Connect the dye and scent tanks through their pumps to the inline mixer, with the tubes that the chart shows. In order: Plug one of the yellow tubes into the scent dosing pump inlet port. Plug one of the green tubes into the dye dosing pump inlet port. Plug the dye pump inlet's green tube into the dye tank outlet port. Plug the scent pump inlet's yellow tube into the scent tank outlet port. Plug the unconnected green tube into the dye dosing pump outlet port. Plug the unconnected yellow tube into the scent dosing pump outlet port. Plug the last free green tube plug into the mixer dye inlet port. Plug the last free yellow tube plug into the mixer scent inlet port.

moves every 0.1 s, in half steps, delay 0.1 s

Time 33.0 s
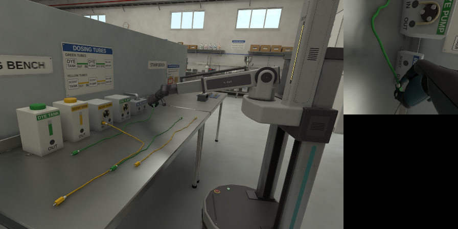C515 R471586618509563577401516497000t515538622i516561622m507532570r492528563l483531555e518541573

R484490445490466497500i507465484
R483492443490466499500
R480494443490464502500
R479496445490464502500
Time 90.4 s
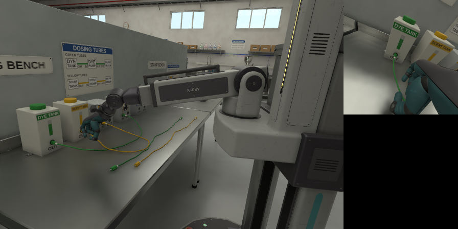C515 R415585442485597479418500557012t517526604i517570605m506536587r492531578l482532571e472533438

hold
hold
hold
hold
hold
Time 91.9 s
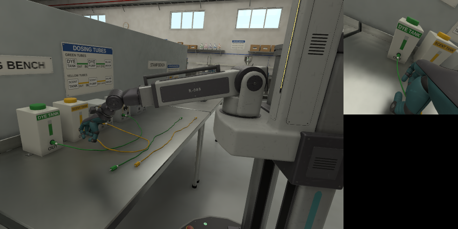C515 R415586440485597479417500556012t517526604i517570605m506536587r492531578l482532571e472533439

R493500489 B498493500
R492500488 B498492501
R492500485 B498491501
R492500485 B497491500
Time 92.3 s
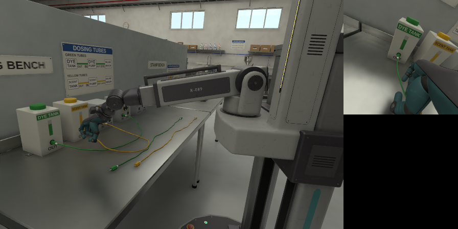C515 R415586440485597479417500556012t517526604i517570605m506536587r492531578l482532571e472533439

R491500482 B497490500
R491500479 B497489500
R490502481 B497489500
R490500481 B497489500
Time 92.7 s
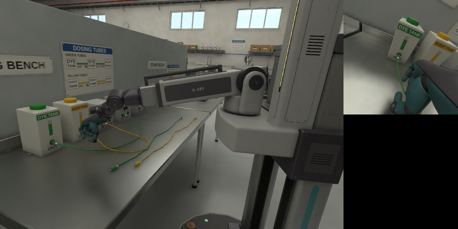C515 R415586440485597479417500556012t517526604i517570605m506536587r492531578l482532571e472533440

R490500478 B497488500
R490500478 B496487500
R490500478 B496487500
R489500475 B496487501
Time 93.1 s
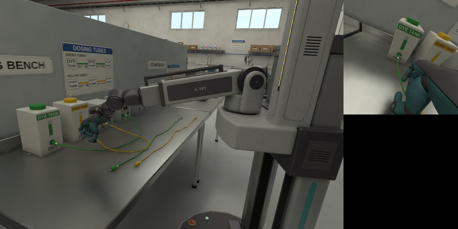C515 R415586440485597479417500556012t517526604i517570605m506536587r492531578l482532571e472533441

R487502476 B496486501
R488500474 B496485500
R488500474 B496485500
R488500474 B496485500
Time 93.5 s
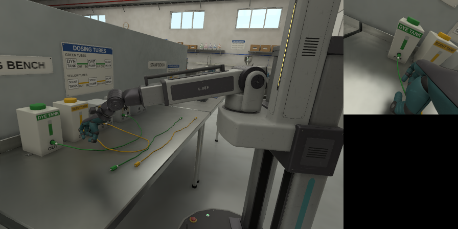C515 R415586440485597479417500556012t517526604i517570605m506536587r492531578l482532571e472534442

R486500473 B496485500
R486500473 B496485500
R486500473 B496484500
R488500471 B495484501
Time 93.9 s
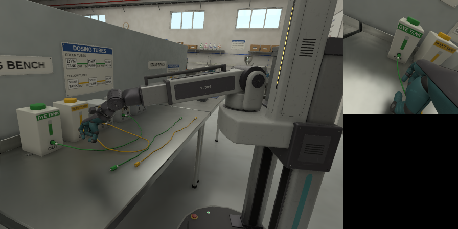C515 R415586440485597479417500556012t517526604i517570605m506536587r492531578l482532571e471534443

R488500471 B495484501
R488498471 B496484500
R485500471 B496484500
R486500470 B495483500
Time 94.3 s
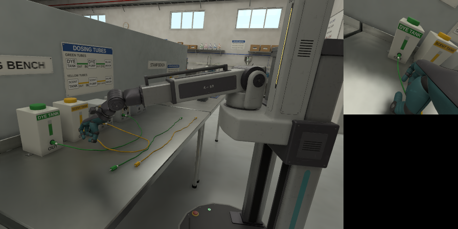C515 R415586440485597479417500556012t517526604i517570605m506536587r492531578l482532571e471534444

R488498471 B495483500
R488498471 B495484500
R486500470 B496484501
R486500470 B496483501
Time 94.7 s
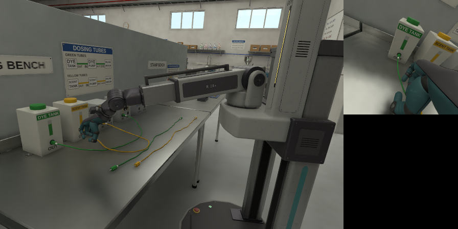C515 R415586440485597479417500556012t517526604i517570605m506536587r492531578l482532571e471534445

R485500471 B495483500
R486500473 B495484500
R488500471 B496484500
R488500471 B496484500
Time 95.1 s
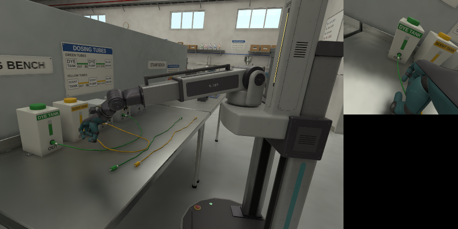C515 R415586440485597479417500556012t517526604i517570605m506536587r492531578l482532571e471534446

R486500473 B495484500
R488500474 B495485500
R488500474 B496485501
R488500471 B496485501
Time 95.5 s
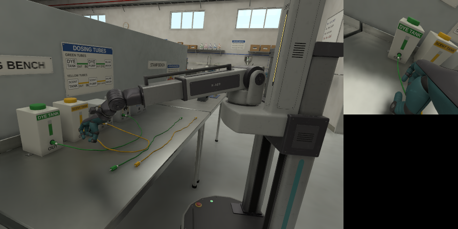C515 R415586440485597479417500556012t517526604i517570605m506536587r492531578l482532571e471534446

R488500474 B496486500
R489500475 B496486500
R488500477 B496486500
R490498478 B496487500
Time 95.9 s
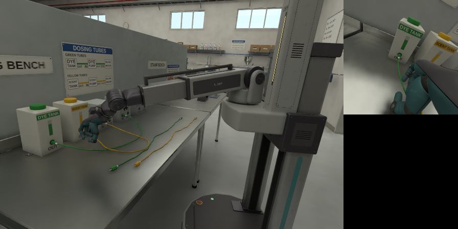C515 R415586439485597479417500556012t517526604i517570605m506536587r492531578l482532571e470534447

R490500478 B497487500
R490500478 B497487500
R490500481 B496488500
R491498479 B496489501
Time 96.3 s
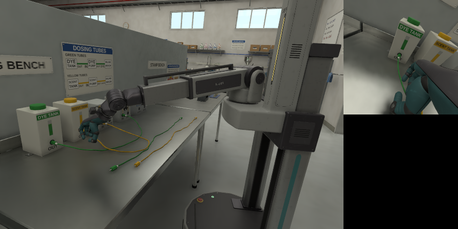C515 R415586440485597479417500556012t517526604i517570605m506536587r492531578l482532571e470534448

R491498479 B497490501
R491500482 B498490500
R492500485 B498490500
R492500488 B497491500
